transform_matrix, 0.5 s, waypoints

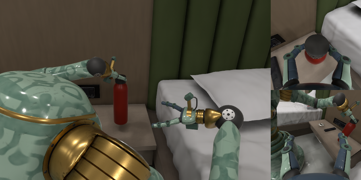R 394 -68 303, -30 94 -17, 94 32 15, 83, tips 0 -50 96, 0 49 97. L 572 245 256, 82 13 -56, 15 -99 0, 37, tips 0 26 96, 0 -22 96. Camera -63 -340 637, 70 55 -45, 63 -78 3
right matrix: -0.192 0.936 -0.297 0.394 0.117 0.322 0.940 -0.068 0.974 0.146 -0.171 0.303; gripper: 0.083; thumb: 0.000 -0.050 0.096; index: 0.000 0.049 0.097
left matrix: 0.551 0.151 0.821 0.572 0.081 -0.989 0.127 0.245 0.831 -0.003 -0.557 0.256; gripper: 0.037; thumb: 0.000 0.026 0.096; index: 0.000 -0.022 0.096

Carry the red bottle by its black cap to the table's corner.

right matrix: -0.193 0.935 -0.296 0.394 0.116 0.322 0.940 -0.068 0.974 0.147 -0.170 0.303
left matrix: 0.554 0.060 0.830 0.585 0.027 -0.998 0.054 0.196 0.832 -0.008 -0.554 0.228; gripper: 0.022; thumb: 0.000 -0.008 0.080; index: 0.000 0.020 0.067
